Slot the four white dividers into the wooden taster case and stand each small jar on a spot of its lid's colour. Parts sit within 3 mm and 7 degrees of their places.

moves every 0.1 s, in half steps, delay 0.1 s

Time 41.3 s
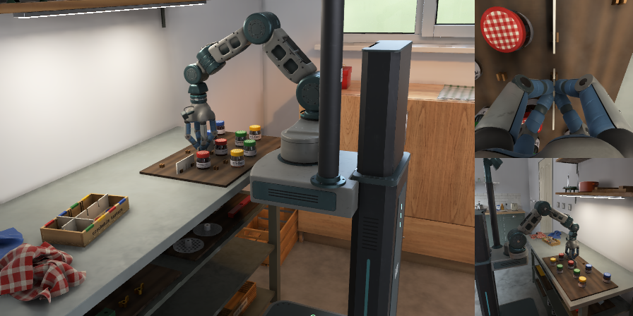C519 R461628680500600500469500595004t500489657i512500657m500512656r488500656e517527654

R474426457498514501500
R458450433498522501500
R448474418499526498500
R443492412499528498500e467504473
R442500410498530501500e467508470
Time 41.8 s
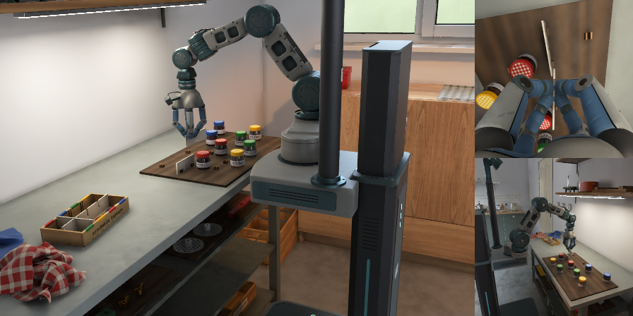C519 R452615665500600500486500599004t500489657i512500657m500512656r488500656e517521648

R443500409497530503500e464510473
R443500409497530503500e461508473
R443502409498530501500e458510470
R445500411498530501500
R445500411498528501500
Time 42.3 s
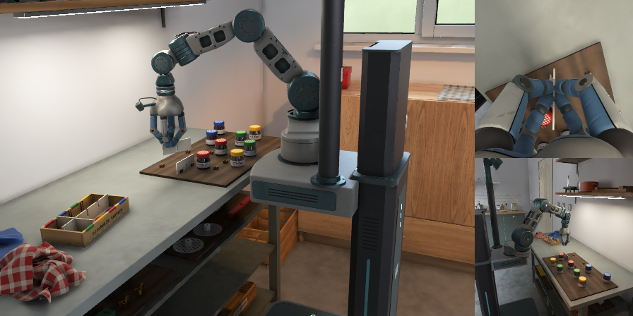C519 R437615640498600499514501599004t500489657i512500657m500512656r488500656e507524640

R443500412500528503500
R442500410500530503500
R443500409498530504500
R445502411498530504500e452524459
R445500411500530503500
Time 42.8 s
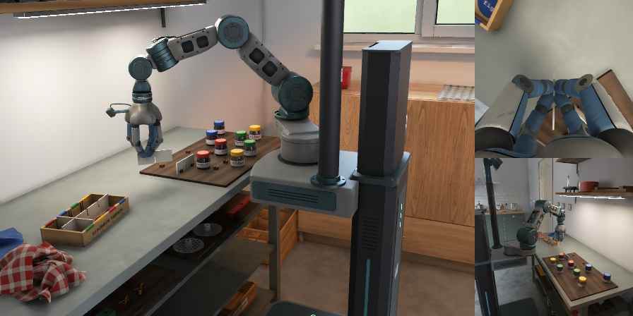C519 R422615616496600499540503592004t500489657i512500657m500512656r488500656e493527630

R443500409498530501500
R443500409498530501500
R445500411500528503500
R445502411501528504500
R443506409500530503500e444534440
